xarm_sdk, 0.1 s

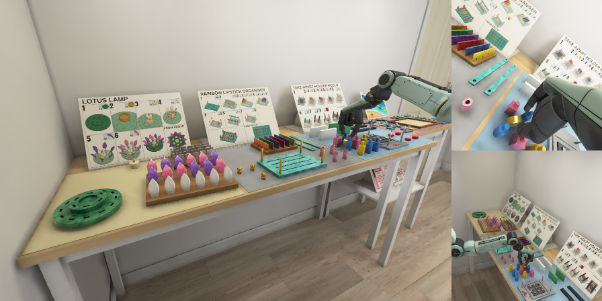R 705 -28 77, 0 0 -100, 99 15 0, 16, tips 19 32 148, 20 81 151, 8 53 90, -13 48 79. Base. Camera -69 758 357, 91 -23 -36, -25 -97 -2
arm.set_servo_cartesian([705.5, -28.0, 76.9, 180.0, 0.0, 98.6])
arm.set_gripper_position(115)
arm.move_thumb(19.3, 31.8, 148.3)
arm.move_index(20.3, 80.6, 150.6)
arm.move_middle(8.2, 52.5, 90.0)
arm.move_ring(-13.3, 48.3, 79.5)
base.move(0.0, 0.0, 0.0)

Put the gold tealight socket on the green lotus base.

arm.set_servo_cartesian([705.7, -27.3, 73.8, 180.1, 0.0, 98.4])
arm.set_gripper_position(116)
arm.move_index(20.3, 80.7, 150.5)
arm.move_middle(8.1, 52.6, 89.5)
arm.move_ring(-13.3, 48.4, 79.5)
